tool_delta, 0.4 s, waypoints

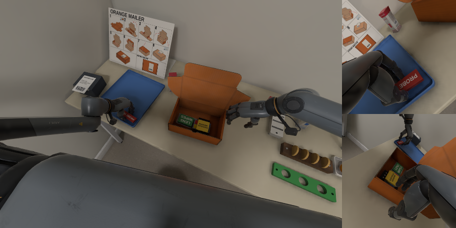R 283 536 264, 0 100 0, -93 0 36, 52, tips 16 13 124, 27 81 125, 6 81 125, -16 81 121. L -223 643 369, 0 100 0, -58 0 -82, 26, tips 16 -18 123, 25 -60 125, 6 -60 125, -13 -42 58. Base. Camera 670, 0 87 50, 100 0 0

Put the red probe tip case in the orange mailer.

R500500500t500500500i500500500m500500500r500500500 L503498434500500502485t501491499i500505499m500504499r500500501 B500500500
